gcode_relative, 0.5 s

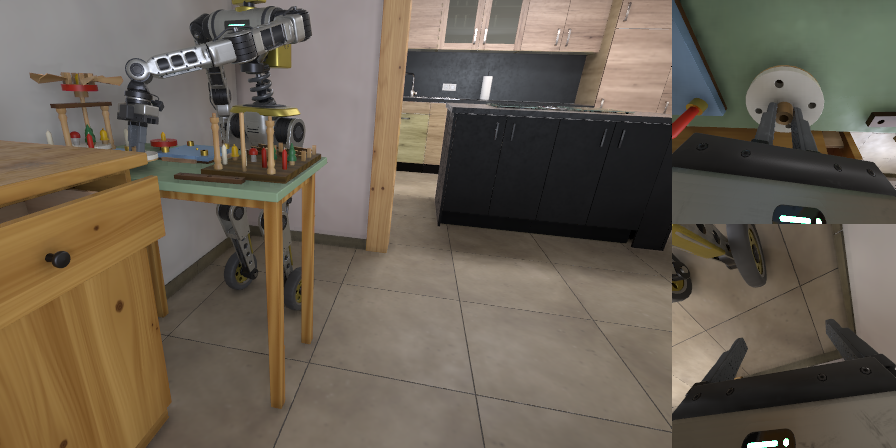R -143 -290 469, -7 5 -100, 6 -100 -5, 110. L 596 34 840, 22 1 -98, -3 100 0, 21. Base. Camera 1265 1021 1032, -83 -42 -36, -47 88 4

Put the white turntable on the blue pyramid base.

T2 G91 G1 X-88.4 Y-7.8 Z22.5 A0.1 B0.1 C13.6 S0.0
